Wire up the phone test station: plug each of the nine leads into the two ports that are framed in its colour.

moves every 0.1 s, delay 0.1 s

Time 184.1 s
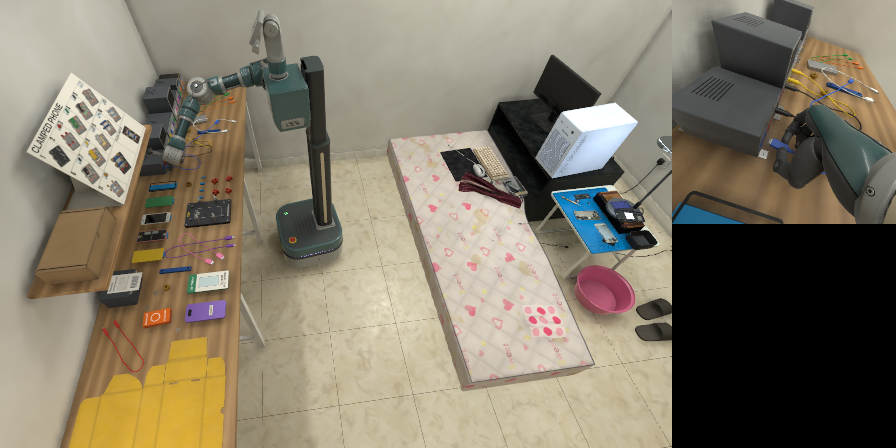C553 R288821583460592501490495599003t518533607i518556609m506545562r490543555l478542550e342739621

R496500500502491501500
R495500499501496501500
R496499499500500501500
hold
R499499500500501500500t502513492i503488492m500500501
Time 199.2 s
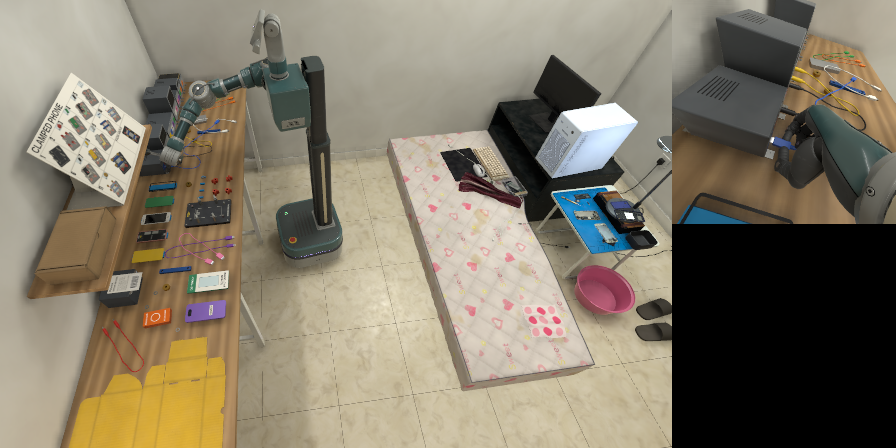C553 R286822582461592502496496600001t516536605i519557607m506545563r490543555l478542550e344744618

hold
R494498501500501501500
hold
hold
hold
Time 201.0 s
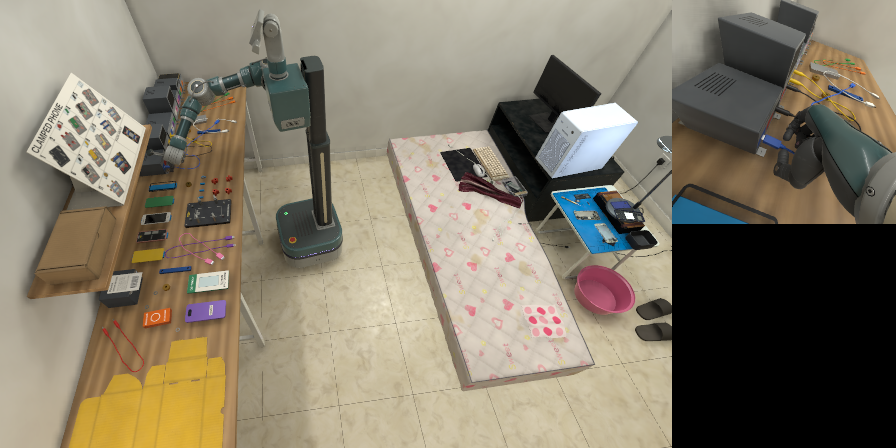C553 R290821583462593502488493599008t516531605i518562608m506545564r490543556l478542551e342741622

Rm500500506r500498504l500499504
Rt501500501m500500506r500499507l500499503
Rm500499505l501498505
Rm500499504r500500504
Ri500499500m500500503r500500503l501499504
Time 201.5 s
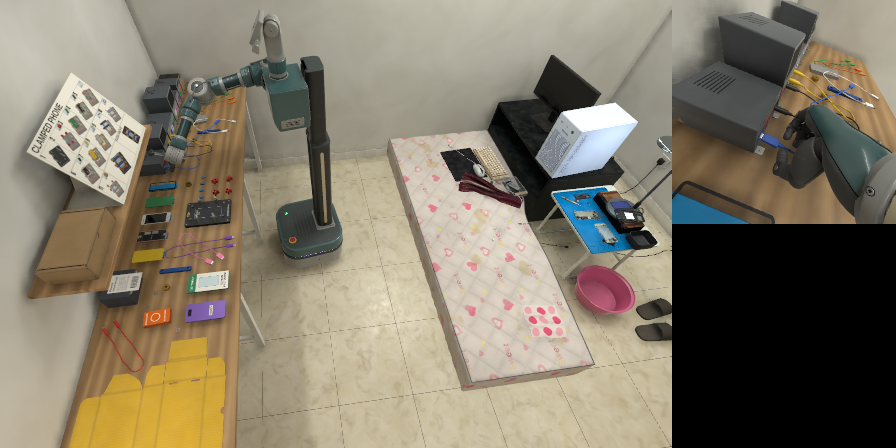C553 R290821582463593502488493599007t517531606i518563608m506543573r490541564l479539557e342741621

R501500499499500498500t500503499i500497499m500500501r500500501l500500501
R501501499498500495500t500501500i500498500m500500501r500500501l500500501
R500502499498500493500t500503499i500497499m500500499r500500499
R500502499498500494500t500500501i500500501m499500500r500499500
Ri500501500
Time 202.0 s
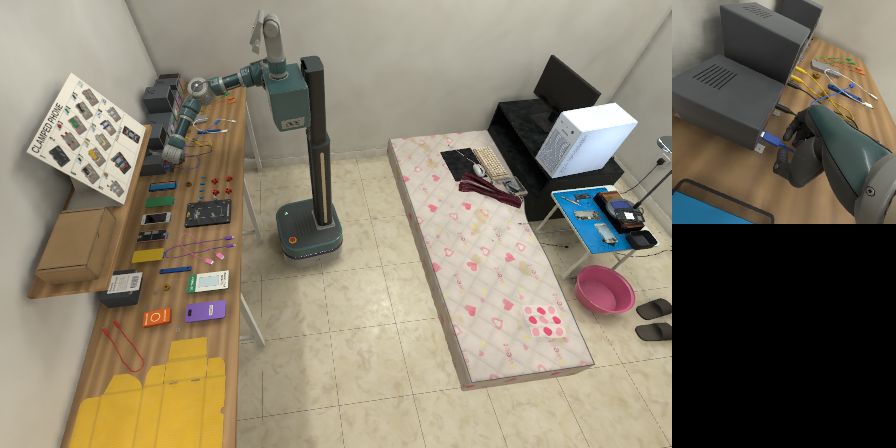C553 R290822582470596500488497599003t517534606i518560607m506544573r490540565l478539559e342741622

R502500499499500499500t500499500m500500501r500500501
hold
R501499500t500505499i500495500
Rt500505500i500495500
Rt500504500
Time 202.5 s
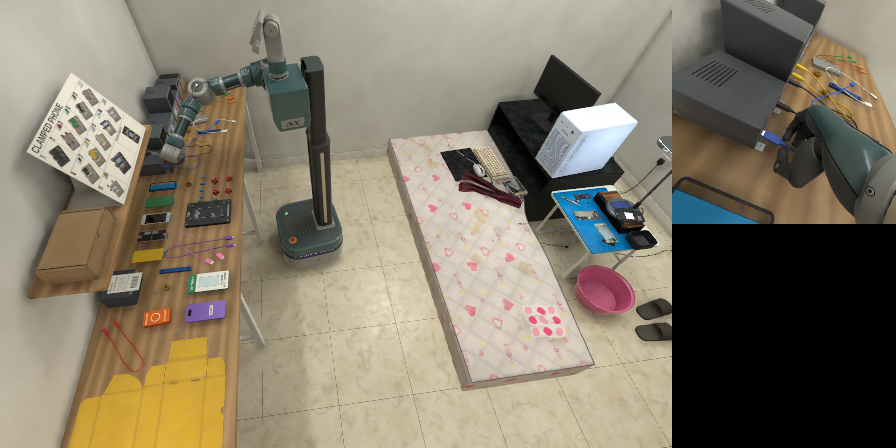C553 R290822582471596499488498599000t517536606i518558608m506543574r490540566l478539559e342741622

Ri500495500
hold
Rt500501500i501495500
Rt501500498i501497498r500500499
Rt501509495i502491494m500500497r500500497l501500498
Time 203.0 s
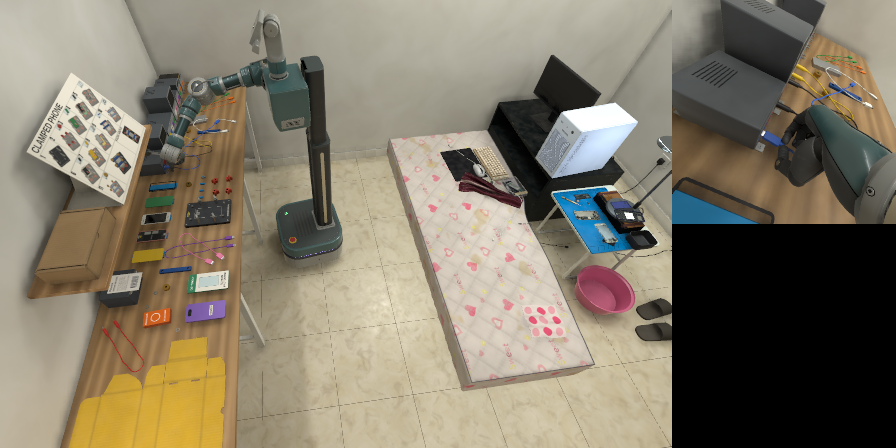C553 R290822582471596499488498599000t517537606i519554608m506543574r490540566l478539559e342741622

Rt501508496i501492495
Rt500504499i500496498m500500497r500500497l501500497
Rt501504498i501495498m500500497r500500497
Rr500501498l500501498
Rt501503498i501496498
hold
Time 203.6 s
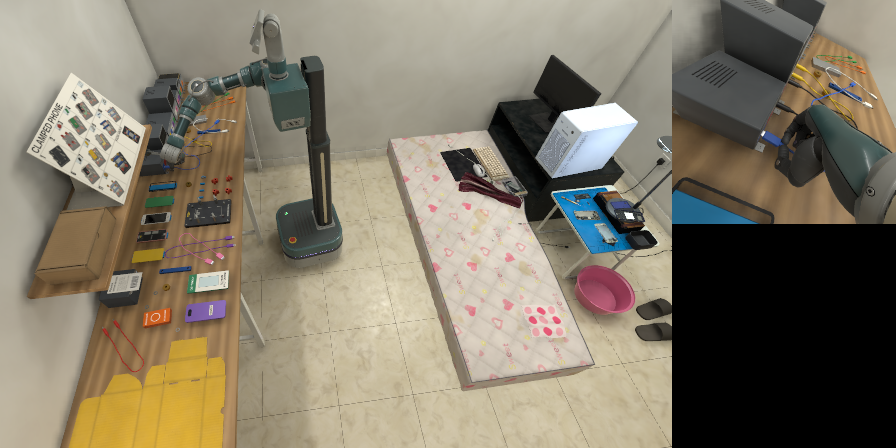C553 R290822582471596499488498599000t518537606i519553608m507544569r490541561l479540555e342741622

hold
R499498500
R497497501501501500500
R495496500500503500500t500505498i500495497l500500501
R494497500500504500500
R492498500500504500500t501506497i501494496
